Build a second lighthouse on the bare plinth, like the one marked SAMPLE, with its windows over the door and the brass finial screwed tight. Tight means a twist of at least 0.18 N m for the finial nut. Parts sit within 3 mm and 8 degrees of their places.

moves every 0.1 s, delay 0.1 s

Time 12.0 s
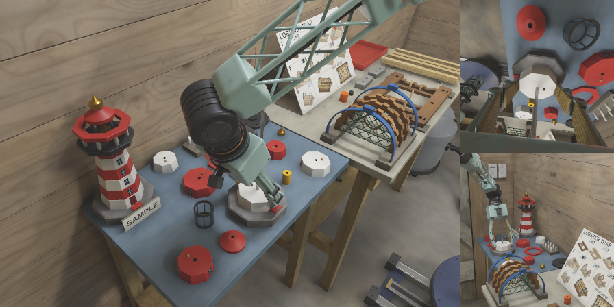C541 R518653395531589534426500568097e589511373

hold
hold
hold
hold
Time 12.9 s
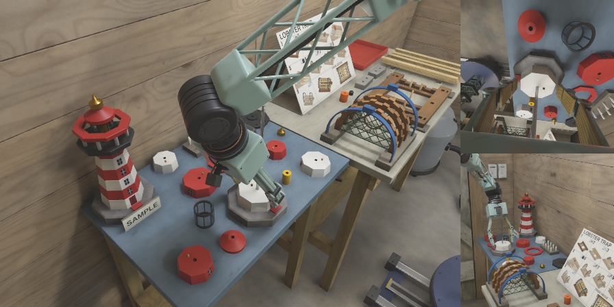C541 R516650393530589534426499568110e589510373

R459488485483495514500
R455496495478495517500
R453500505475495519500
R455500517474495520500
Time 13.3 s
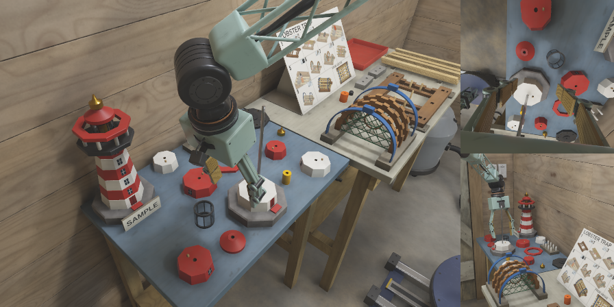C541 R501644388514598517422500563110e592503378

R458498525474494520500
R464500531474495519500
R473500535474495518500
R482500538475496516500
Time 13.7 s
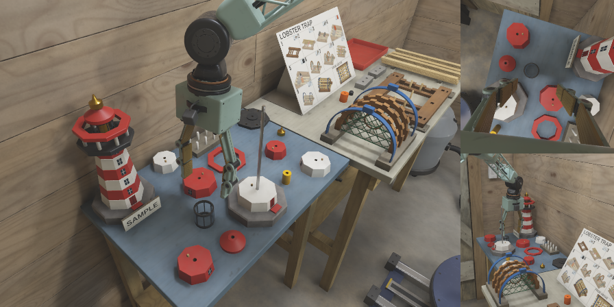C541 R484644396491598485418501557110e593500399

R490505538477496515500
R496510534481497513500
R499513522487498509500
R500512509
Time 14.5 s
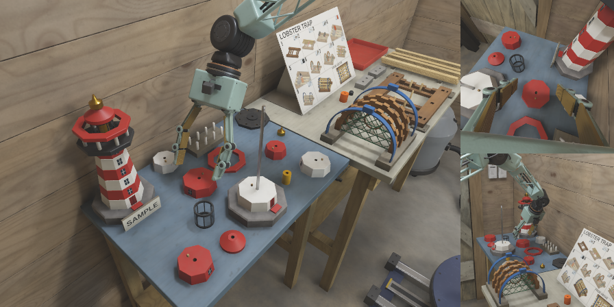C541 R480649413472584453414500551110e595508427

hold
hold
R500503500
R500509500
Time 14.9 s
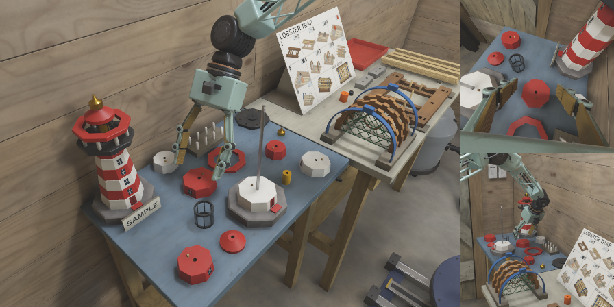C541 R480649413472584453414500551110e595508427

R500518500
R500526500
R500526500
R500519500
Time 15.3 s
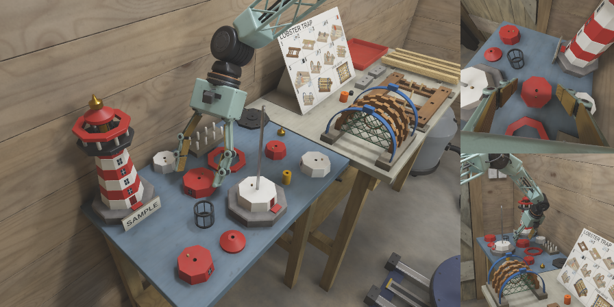C541 R480657413473584453414500550110e594513427

R501510500
hold
hold
hold
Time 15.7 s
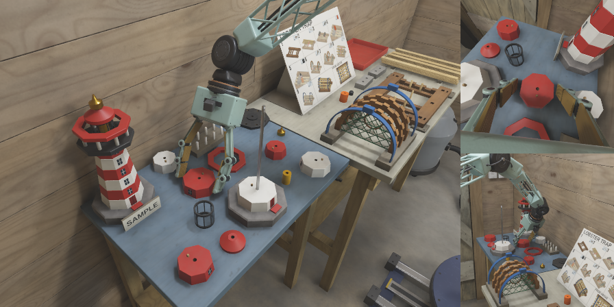C541 R480661413472584453414500551110e592517428

R500500500500500500460
R500500500500500500460
R500500500500500500460
R500500500500500500460
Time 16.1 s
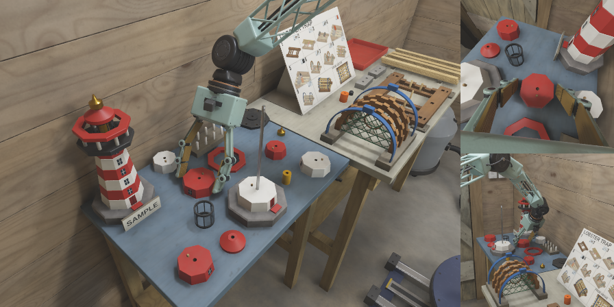C541 R480661413472584453414500551102e593517428

hold
R500500500
hold
R500495500
R500486500
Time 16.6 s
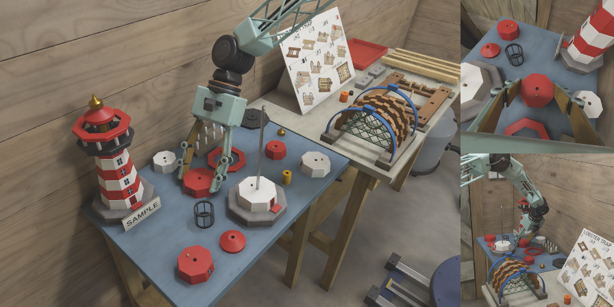C541 R480660413472584453414500551090e593517428

R501471500500498500500
R503456499500494500500
R507446497500488499500
R512442495500482498500
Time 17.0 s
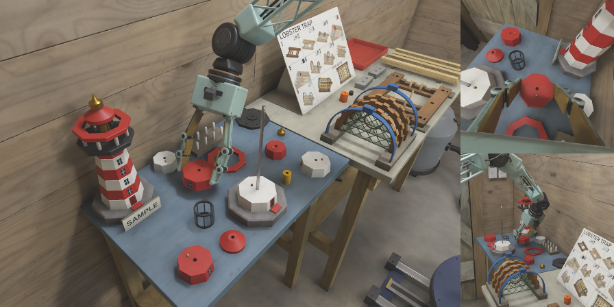C541 R480650413472583452412499548090e595509427

R513443493500478498500
R515443492499476498500
R515443492498476499500
R516443493498475499500
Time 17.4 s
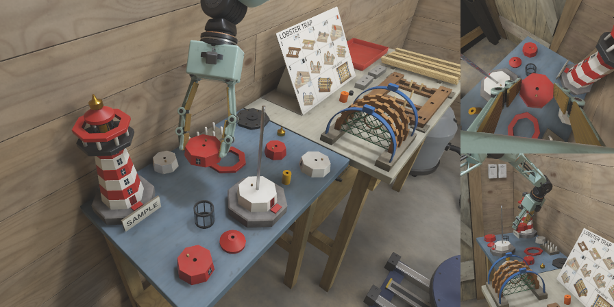C541 R485627410486584448403499523090e598501426

R516443493498475498500
R516444493499475498500
R517444493499474498500
R519444492499474498500
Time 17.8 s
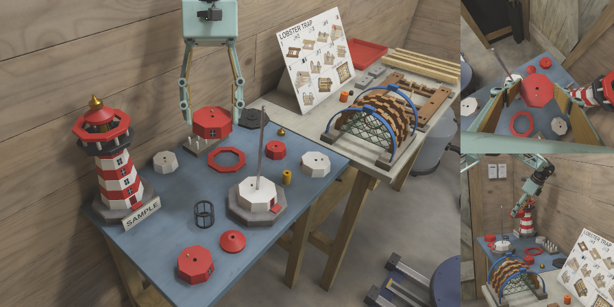C541 R491603407504584447401498490090e598499424

R522447489499473497500
R528450487499472497500
R536462484499472496500
R544476481499473496500
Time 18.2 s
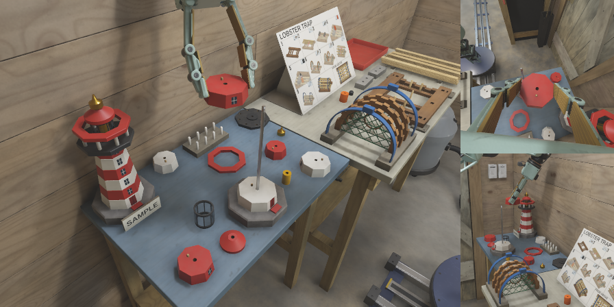C541 R500581404522585452411498455090e596500418

R543492480499477497500
R535504484500482498500
R522510491501489498500
R510512496501495498500
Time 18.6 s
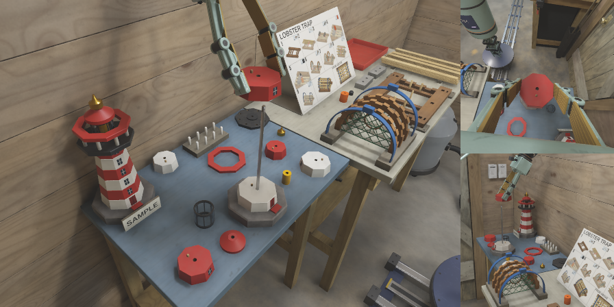C541 R516576396537584460429498430090e600489410

R503508500
hold
hold
R500501500
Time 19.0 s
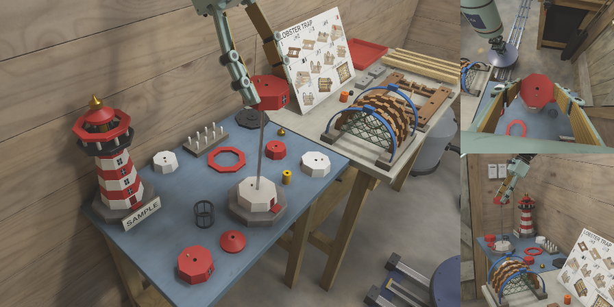C541 R518580395540584463432500427090e599489408

R499507499
R499513499
R500514500
R500510500
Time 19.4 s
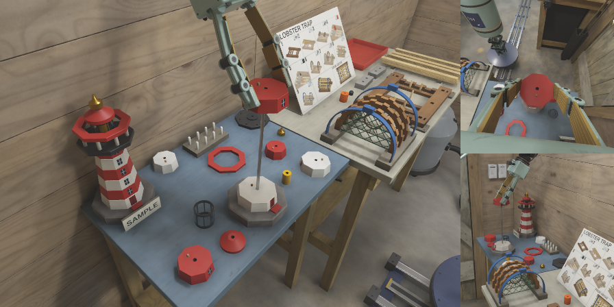C541 R518582395540584463432500427090e599490408

hold
R500501500
R500500500
hold
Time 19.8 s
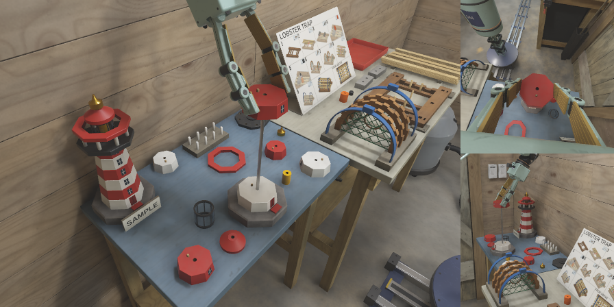C541 R518585395540584463432500427090e598491408

R500501500
R500507500
R500517500
R500532500
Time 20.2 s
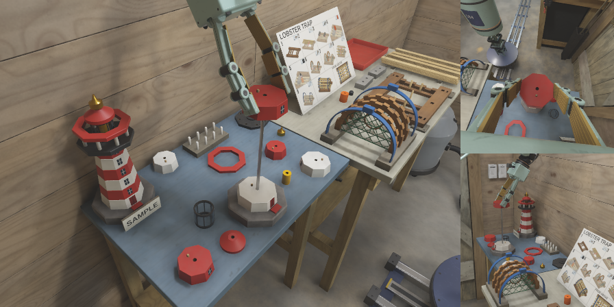C541 R518586395540584463432500427090e598491408

R500544500
R500550500
R500552500
R500552500
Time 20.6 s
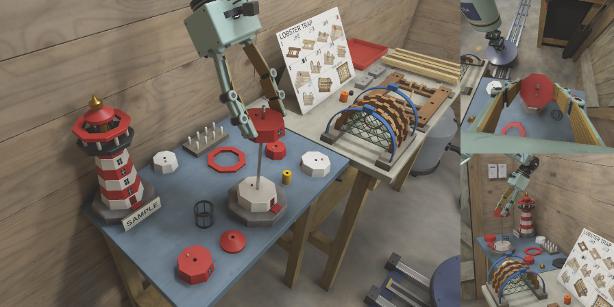C541 R518602395541583463432500427090e595498409

R500553500
R500552500
R500550500
R500545500
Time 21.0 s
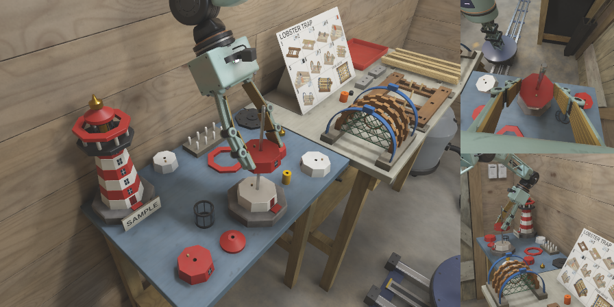C541 R518624395541583463432500427090e591508409

R500540500
R499531500
R500525500
R500517500
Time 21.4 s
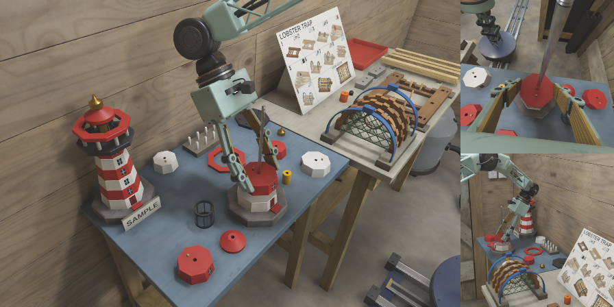C541 R518641395541583463432500427090e588518410

R500510500
R500504500
hold
hold
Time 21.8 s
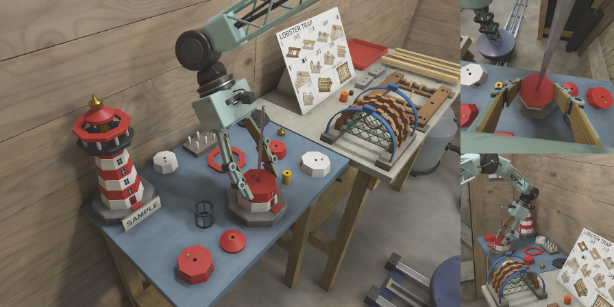C541 R518645395540583462432500427090e588520410

R500501500500500500513
hold
hold
hold
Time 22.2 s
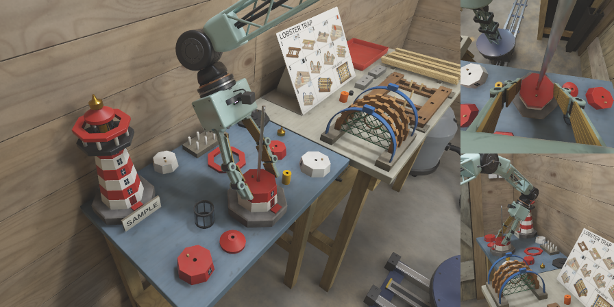C541 R518646395540584462432500427098e588520410

R498496501
R495489504
R489482512
R481478523
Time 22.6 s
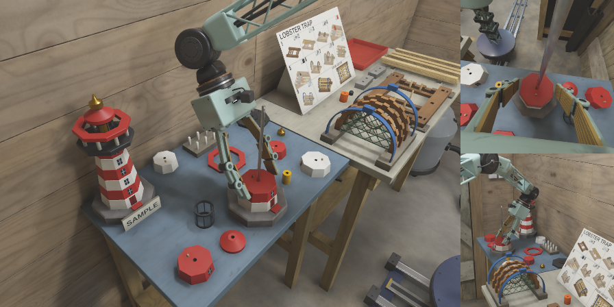C541 R517644396540584463432500427103e588520410

R485483534
R501493543
R520500545499501500500
R535502541500502500500
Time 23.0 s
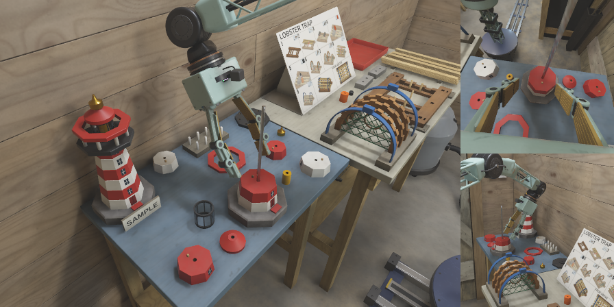C541 R513637408540584463432500427103e588525417

R544501535
R549500531
R550502527501500500500
R552503523
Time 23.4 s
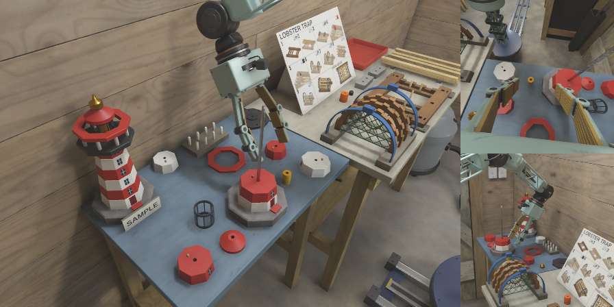C541 R530638423539584461430499428103e595509428

R553506518501500499500
R552509513
R548512508
R541514506
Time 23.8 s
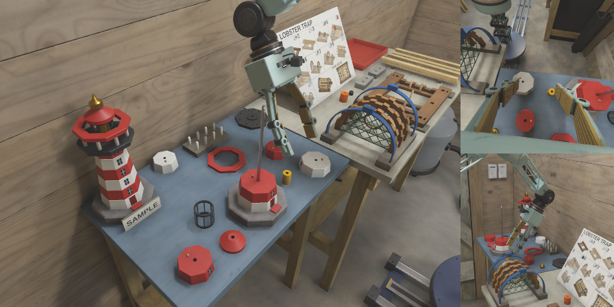C541 R551641430537584460429498429103e604493434

R529516504502499498500
R515516502
R505513500501500499500
hold
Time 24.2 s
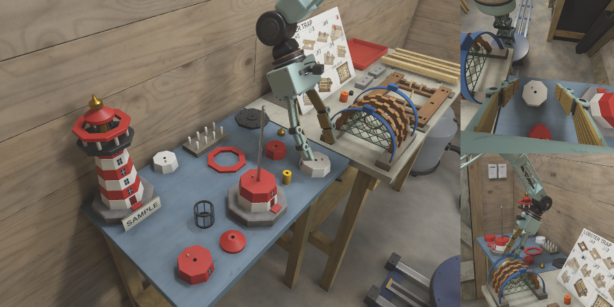C541 R564647431538584461429499429103e606490437

hold
R500500500
hold
R500503500
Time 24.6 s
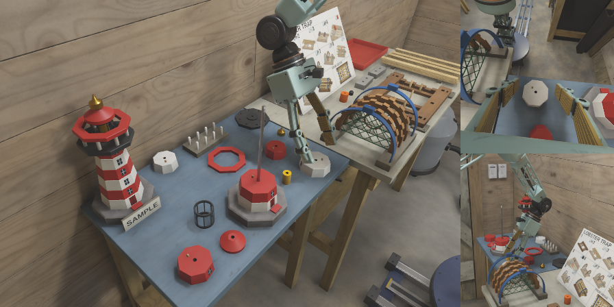C541 R564649431538584461429500429103e606491437

R500508500
R500516500
R500524500
R500525500
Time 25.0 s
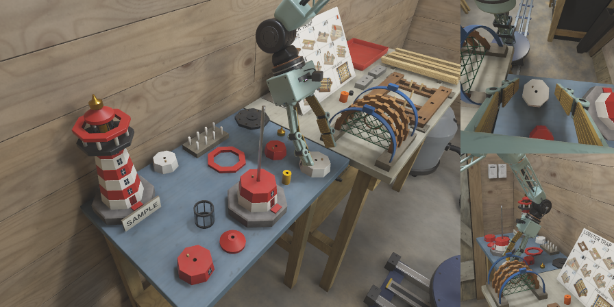C541 R564652431539584461429500429103e605493437

R500520500
R500511500
hold
hold
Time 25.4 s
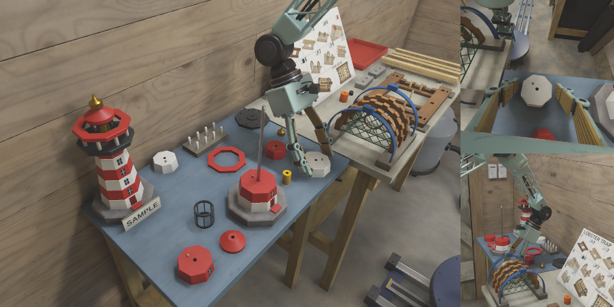C541 R564660431539583461429500429103e602499438

hold
R500500500500500500460
R500500500500500500460
R500500500500500500460
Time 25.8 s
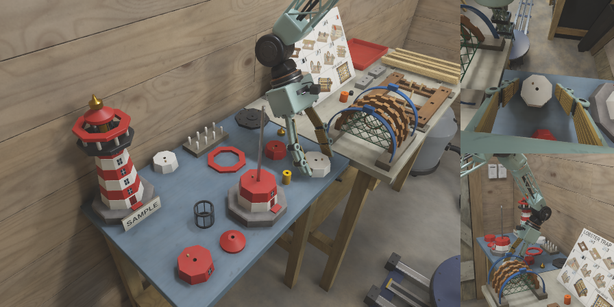C541 R564661431539584461429500429103e602499438

hold
R500500500500500500470
hold
R500496500
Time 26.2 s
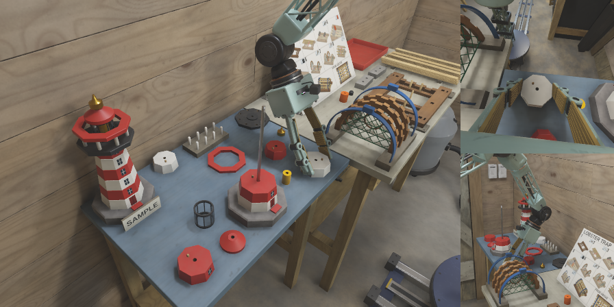C541 R564661431539584461429500429083e602499438

R500487500
R498472499500496500500
R494457496500490500500
R489450491501482499500
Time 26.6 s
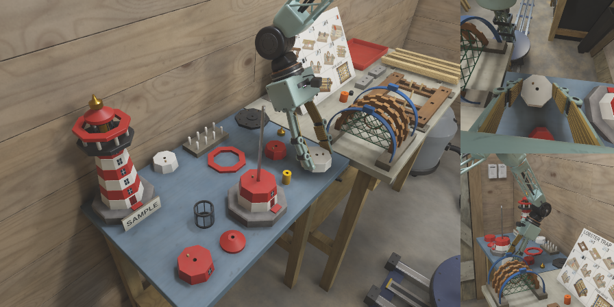C541 R564653431539584462431499427083e604495437

R485450487501473499500
R482454484501467498500
R481456483501465498500
R481458483501465498500
